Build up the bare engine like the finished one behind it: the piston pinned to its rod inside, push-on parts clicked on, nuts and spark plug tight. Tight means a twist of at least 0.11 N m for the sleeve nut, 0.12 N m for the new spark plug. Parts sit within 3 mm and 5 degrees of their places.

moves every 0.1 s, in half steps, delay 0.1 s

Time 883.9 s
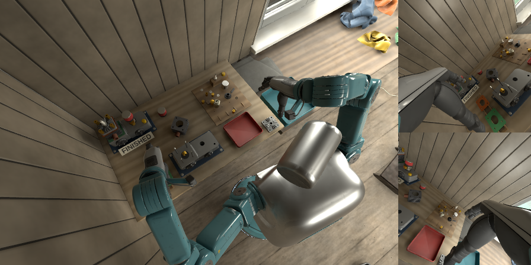C570 R554645332500600500457500590096t515488623i521606624m504606625e621635334 L461652278500600500543500410096t515512623i521394624m504394625e489655209

hold
R500498500 L500498500
R501490498e500492497 L501490498e498494499
R502480497e502484494 L502480497e495486496
R502472494e503474493 L501472496e495476496
R501466496502500501500e502468491 L501466496e498468493
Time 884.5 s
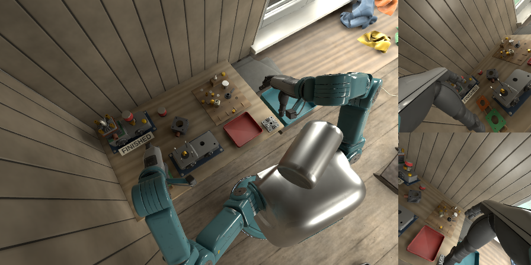C570 R554642332500600500457500590096t515488623i521606624m504606625e621634334 L462650277500600500543500410096t515512623i521394624m504394625e489653209

R500460497e503462487 L501460498502500501500e501458493
R501452498e501460483 L501452498e504452495
R501446498e499458479 L501448498e504448501
R500452500e501460483 L500452500e504450498
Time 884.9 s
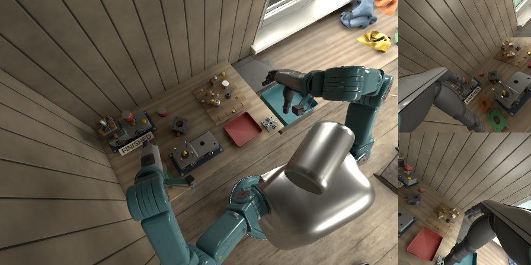C570 R554634331499600501457499590096t515488623i521606624m504606625e622626331 L462641277499600501543501410096t515512623i521394624m504394625e489645208

R500456500e503460487 L500456500e502452497
R500458500e503460487 L500458500e504452495
R500460500e504460488 L500460500e502454494
R499460502e503460490 L500458500e502454494
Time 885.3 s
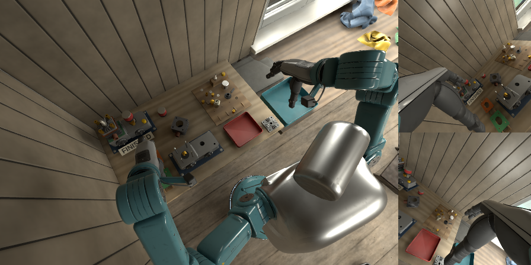C570 R554625331499600500457499590096t515488623i521606624m504606625e622617327 L462632276499600501543501410096t515512623i521394624m504394625e490634208

R499456502e503458487 L500456500e504452495
R500454500e501458486 L500456500e505450497
R500458500e503460487 L500458500e504452495
R500462500e503460490 L499460502e504454495
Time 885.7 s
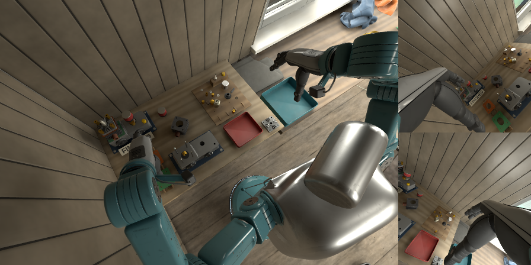C570 R554614331499600501457499590096t515488623i521606624m504606625e622609324 L462622276500600501543501410096t515512623i521394624m504394625e490624207

R500462500e502462491 L499460502e501456496
R500456500e500460487 L500458500e502454497
R499456502e500460487 L500458500e502454497
R500460500e503460490 L500460500e502454497
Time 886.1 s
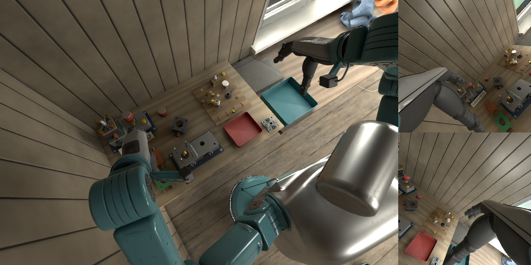C570 R554607331499600500457499590096t515488623i521606624m504606625e623600322 L462614277499600501543501410096t515512623i521394624m504394625e491614206

R500458500e502460488 L499458502e504454498
R500458503e502460488 L499458502e504454498
R499460502e502460491 L500460500e502456497
R500460500e502460491 L500460500e501456498
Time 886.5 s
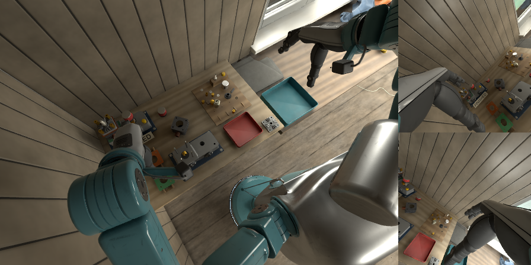C570 R554597331499600501457499590096t515488623i521606624m504606625e623592319 L462604277499600501543501410096t515512623i521394624m504394625e492605206

R500458500e499460489 L500458500e503454500
R499460502e500462490 L499462502e503456500
R499462502e501462493 L499462502e501458498
R499460502e499460492 L499458502e502456501
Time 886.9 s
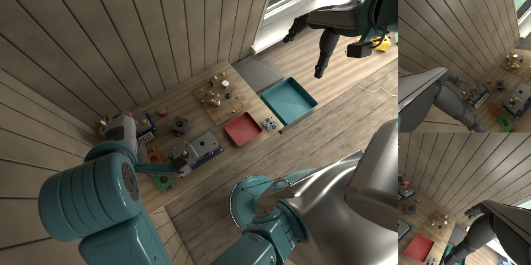C570 R554588331499600501457499590096t515488623i521606624m504606625e623584317 L462596277499600501543501410096t515512623i521394624m504394625e493595205

R499460502e499460492 L499460502e501456498
R500460500e500460490 L500460500500500500500e503456500
R500462500e499462492 L500462500e502458501
R499464502498500499500e499462492 L500462503e502460501
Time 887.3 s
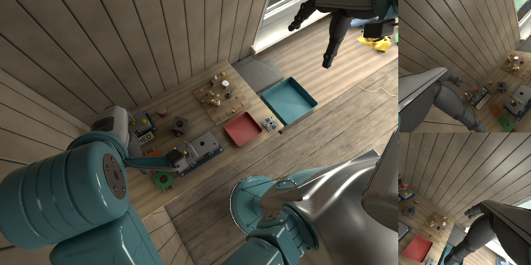C570 R554581332499600501457499590096t515488623i521606624m504606625e623576316 L461589277499600501543501410096t515512623i521394624m504394625e493586205

R500464503e499462494 L500462503e500458500
R500464503e502462497 L499466502e498460499
R499470502e506464505 L499472502498500499500e495466496
R499480502e505474504 L499482502e494476498
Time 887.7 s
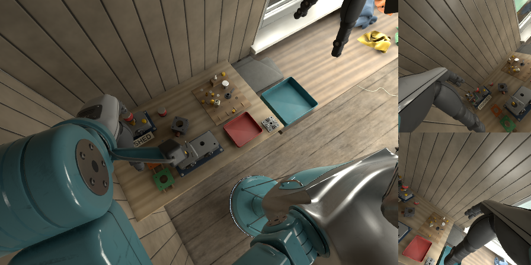C570 R554572332500600500457500590096t515488623i521606624m504606625e623568314 L461580277500600501543501410096t515512623i521394624m504394625e493578205

R499490502e503486502 L499490502e497488498
Re500498500 Le499498502
hold
hold
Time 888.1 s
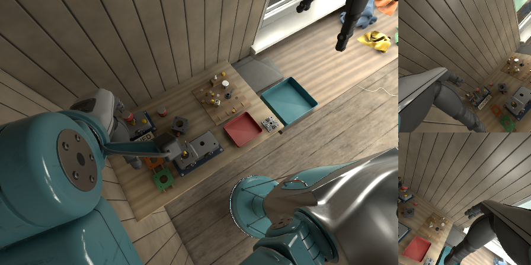C570 R554570332500600500457500590096t515488623i521606624m504606625e624564315 L461577278500600500543500410096t515512623i521394624m504394625e492574205

R500498500
hold
B501500501
B507503509
B517510526
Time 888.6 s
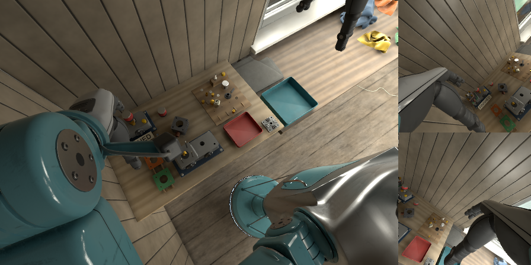C570 R553570332500600500457500590096t515488623i521606624m504606625e623564315 L461577278500600500543500410096t515512623i521394624m504394625e492574205

B528517543
B536521552
B536521552
B530517544
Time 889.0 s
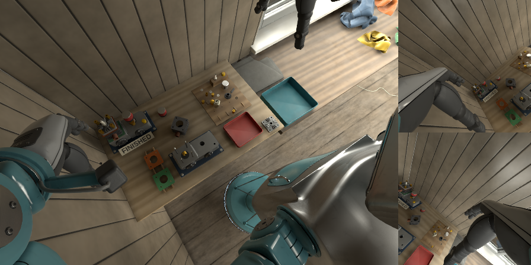C570 R533570333500600500447500585096t515488623i521606624m504606625e604564324 L448577268500600500553500415096t515512623i521394624m504394625e487574199

B518510527
hold
hold
hold
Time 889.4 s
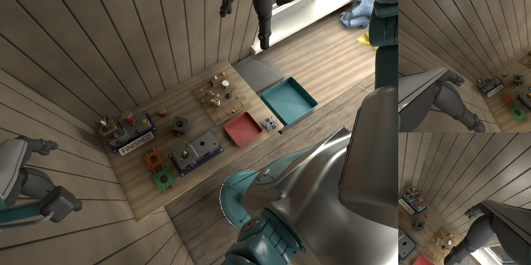C570 R516570332500600500440500580096t515488623i521606624m504606625e588564329 L437577260500600500560500420096t515512623i521394624m504394625e482574195

hold
hold
hold
hold
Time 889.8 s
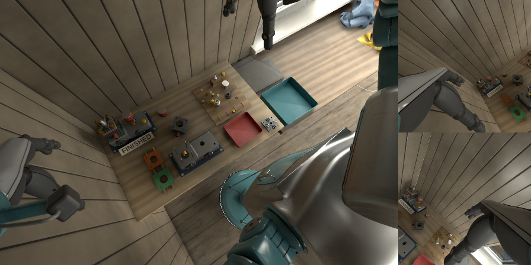C570 R517570332500600500440500580096t515488623i521606624m504606625e590564329 L438577260500600500560500420096t515512623i521394624m504394625e483574195

hold
hold
hold
hold
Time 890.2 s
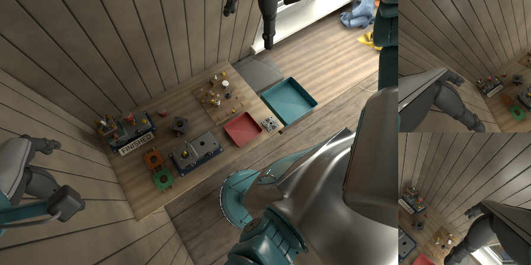C570 R517570332500600500440500580096t515488623i521606624m504606625e589564329 L438577260500600500560500420096t515512623i521394624m504394625e483574195

Li499500500m500513500
Li496500500m500539491
Li495500500m501556468
Li495500500m502546454
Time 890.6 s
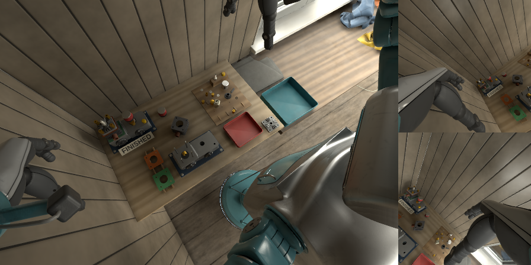C570 R518570332500600500440500580096t515488623i521606624m504606625e589564329 L438577260500600500560500420089t515512623i519395624m504421621e483574195

Lm502523460
hold
Lm500501492
hold
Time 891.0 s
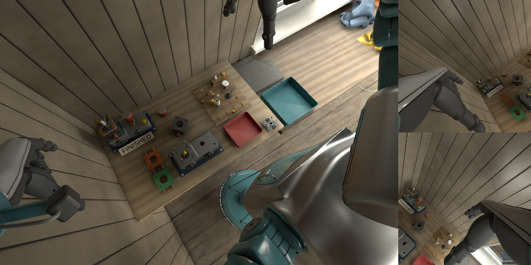C570 R518570332500600500440500580096t515488623i521606624m504606625e589564329 L438577260500600500560500420072t515512623i515395624m506456576e483574195

hold
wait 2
L502516501500504500500t500499500i500501500
L502538504500512500500
L501572506500522500500
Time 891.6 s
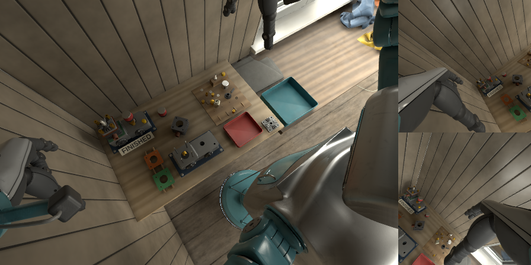C570 R518570332500600500440500580096t515488623i521606624m504606625e589564329 L438578260500600500559500420072t515512623i515395624m506456574e483575194

L500600510500530500500
L501620511501536498500
L504628514501540498500
L504632514501540498500
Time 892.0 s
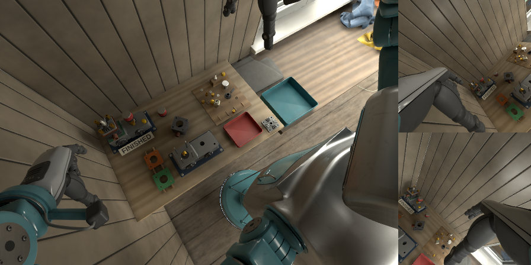C570 R517570332500600500440500580096t515488623i521606624m504606625e589564329 L438597262500600500542500409070t515511623i515396624m506456574e475590188

L504632514500540500500
L504632514500540500500
L504632514500540500500
L504632514501540498500
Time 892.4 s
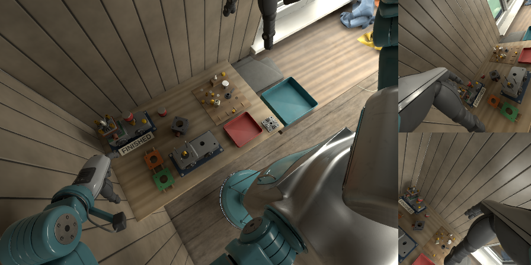C570 R518570332500600500440500580096t515488623i521606624m504606625e589564329 L439625265500600500514500401071t515511623i515396624m506456574e468614186

L503632512501540498500
L503632512500540500500e502572510
L504630514500540500500
L504630514500540500500
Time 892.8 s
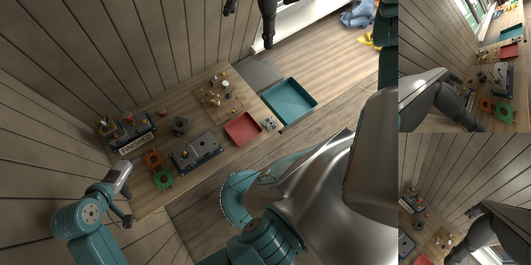C570 R517570332500600500440500580096t515488623i521606624m504606625e589564329 L440653268501600501485501401071t515511623i515396624m506456574e467635189

L503632512502540501500
L502632514502540501500
L503632515500540500500
L504630514500540500500
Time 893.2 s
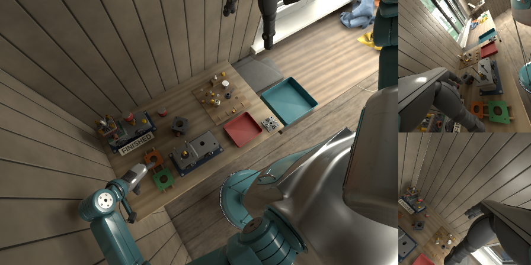C570 R517570332500600500440500580096t515488623i521606624m504606625e589564329 L441681270501600501457502410071t515511623i515396624m506456574e467646193

L504630514502540501500
L504632514502540501500
L504630514500540503500
L503622512500538503500
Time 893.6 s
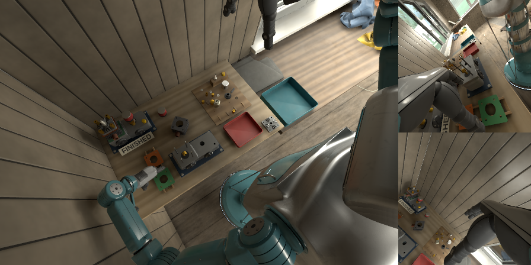C570 R518570332500600500440500580096t515488623i521606624m504606625e589564329 L442709273502600501433503426071t515511623i515396624m506456574e469660205

L503610512499534502500
L502582510500526500500
L501552506502518501500
L499528502500510503500
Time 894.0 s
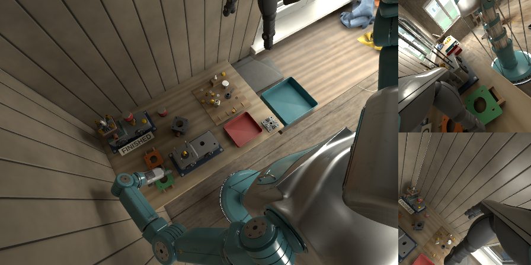C570 R517570332500600500440500580096t515488623i521606624m504606625e589564329 L443731276503600501417503444071t515511623i515396624m506456574e470668220

L500516500
hold
L500502500500500500500
hold
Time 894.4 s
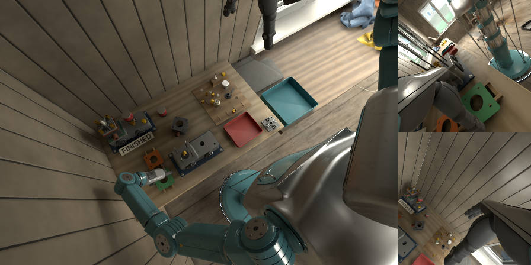C570 R518570332500600500440500580096t515488623i521606624m504606625e589564329 L443735276502600501414502448071t515511623i515396624m506456574e471669224

hold
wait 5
L500516500
L502534501
L503544502
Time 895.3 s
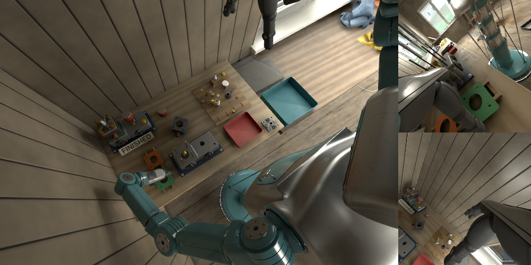C570 R518570332500600500440500580096t515488623i521606624m504606625e589564329 L443738276502600501414502448071t515511623i515396624m506456574e471669224

L503542502
L502530501
L500518500
hold
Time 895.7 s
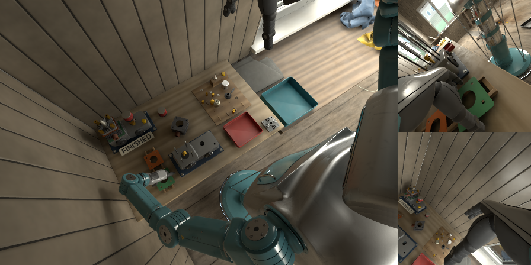C570 R518570332500600500440500580096t515488623i521606624m504606625e589564329 L443745276502600501414502448071t515511623i515396624m506456574e472670230

L500502500
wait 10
Lt500490502i500511502
hold
hold
